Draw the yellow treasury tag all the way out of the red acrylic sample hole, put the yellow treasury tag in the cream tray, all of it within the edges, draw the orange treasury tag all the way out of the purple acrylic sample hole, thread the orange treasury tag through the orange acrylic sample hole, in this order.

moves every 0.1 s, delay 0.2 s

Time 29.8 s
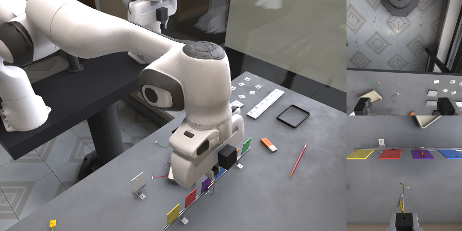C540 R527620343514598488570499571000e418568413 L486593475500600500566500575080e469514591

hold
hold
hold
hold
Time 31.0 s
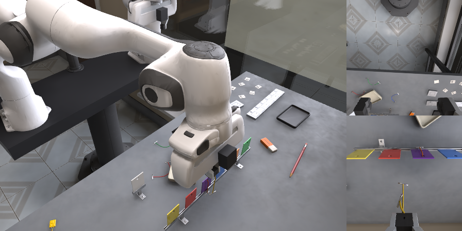C540 R527620343514598488570499571000e418568413 L487593475500600500566500575080e469514591

hold
hold
hold
hold
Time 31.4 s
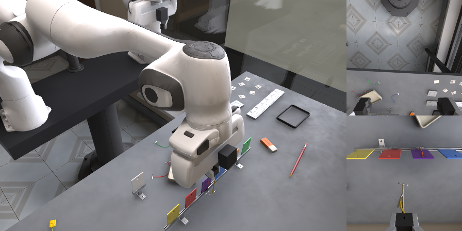C540 R527620343514598488570499571000e418568413 L487593475500600500566500575080e469514591

hold
R498494509
R495489520500500501500
R493487531501500502500
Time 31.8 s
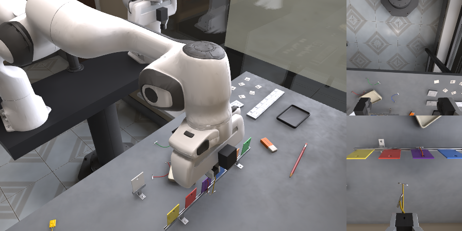C540 R527620343514598488570499571000e418568413 L487593475500600500566500575080e469514591

R491494537502500502500
R489501540502500502500
R490504542502500503500
R490513541502500503500
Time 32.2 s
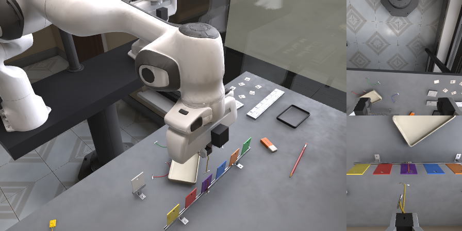C540 R523617357512599489571499571000e413553419 L487593475500600500566500575080e469514591

R490521540503500502500
R490525538503499502500
R491526537502499503500
R492525534
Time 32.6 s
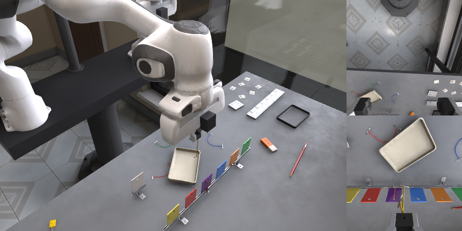C540 R518623375509599492571499571000e409543426 L486593475500600500566500575080e469514591

R493521529501500501500
R495516521502500501500
R497510513
R498504506501500501500
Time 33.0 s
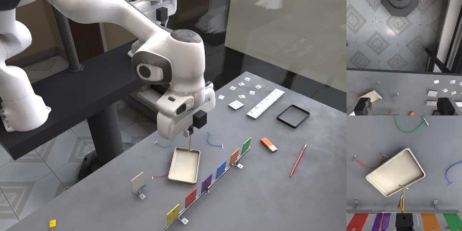C540 R515634389506600494570500571000e408540431 L486593475500600500566500575080e469514591

hold
hold
R500501500
hold
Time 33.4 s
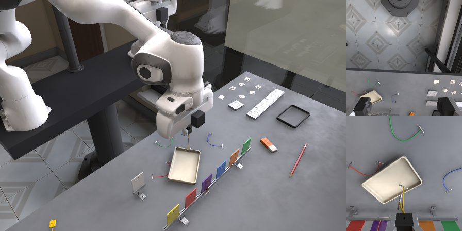C540 R514635391505600495570500571000e408539431 L487593475500600500566500575080e469514591

hold
hold
hold
hold
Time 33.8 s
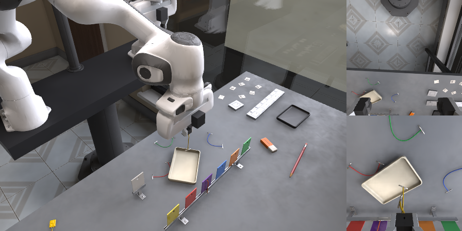C540 R514636391505600496570500571000e408540431 L487593475500600500566500575080e469514591

hold
hold
hold
hold
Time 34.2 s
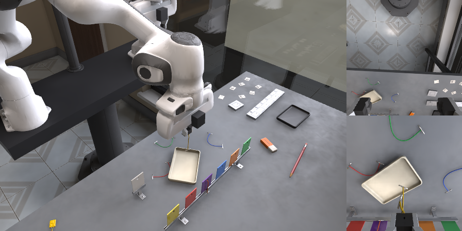C540 R514636391505600496570500571000e408540431 L487593475500600500566500575080e469514591

hold
hold
hold
R500510500
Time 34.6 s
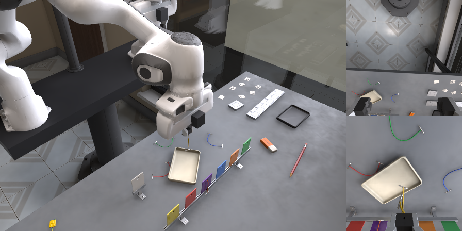C540 R514636391505600496570500571000e408540431 L487593475500600500566500575080e469514591

R500521499
R499528496
R498526492
R496523487
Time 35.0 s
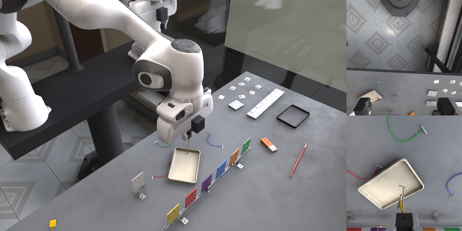C540 R514642391505600496570500571000e409541431 L487593475500600500566500575080e469514591

R495522483
R495520481
R495519482
R495517484
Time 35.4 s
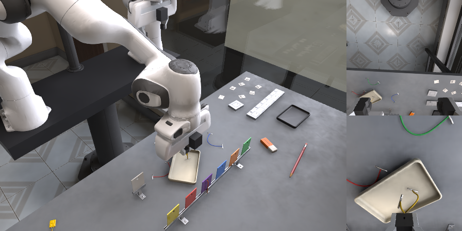C540 R513652385505600496570500571000e412546427 L487593475500600500566500575080e469514591

R496515485
R496513487
R497511490
R498506494
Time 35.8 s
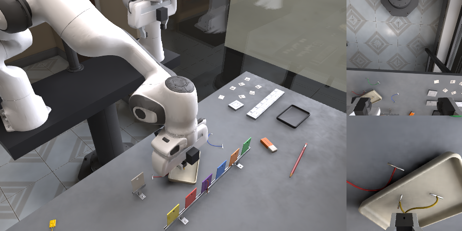C540 R511659378505600496570500571000e414551423 L487593475500600500566500575080e469514591

hold
hold
hold
hold
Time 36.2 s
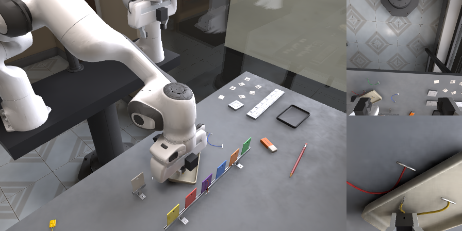C540 R510661376505600496570500571000e414552422 L486593475500600500566500575080e469514591

R500500500500500500514
hold
hold
hold
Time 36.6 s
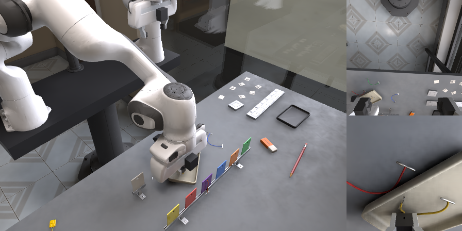C540 R510661376505600496570500571000e414552422 L487593475500600500566500575080e469514591

hold
hold
hold
hold
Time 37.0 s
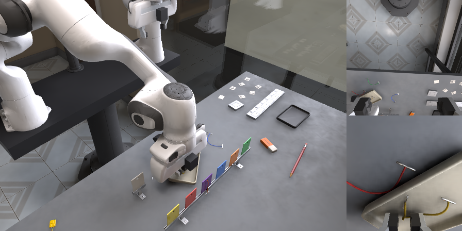C540 R510661376505600496570500571014e414552422 L487593475500600500566500575080e469514591

hold
hold
hold
hold
